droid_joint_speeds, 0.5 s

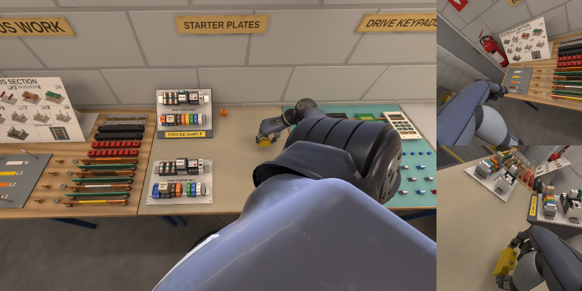R joints -32 36 39 92 83 -77 -80, 269 -508 70, 0 0 -100, 70 71 0, 30, tips 15 16 124, 16 77 125, 6 44 68, -9 40 60, -21 40 55. L joints 43 60 -10 118 62 -101 29, 494 358 431, 0 0 -100, -100 0 0, 96, tips 15 12 123, 21 -106 124, 4 -106 125, -13 -107 122, -28 -104 102. Torso joints 911. Base. Head -44 57. Camera 99 -49 728, 39 -37 -84, -69 -72 0

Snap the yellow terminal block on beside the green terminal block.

[0.43, 0.06, -0.37, 0.22, -0.45, 0.23, 1.00, 0.85, 0.000, 0.000, 0.000, -0.001, -0.003, 0.001, 0.000, 0.000, -0.006, -0.002, 0.002, -0.005, 0.000, 0.003, -0.005, -0.01, 0.00, 0.01, 0.01, 0.00, 0.00, 0.00, 0.00, 0.000, 0.000, 0.000, 0.000, 0.000, 0.000, 0.000, 0.000, 0.000, 0.000, 0.000, 0.000, 0.000, 0.000, 0.000, 0.000, 0.000, 0.000, 0.000, 0.00, 0.00]
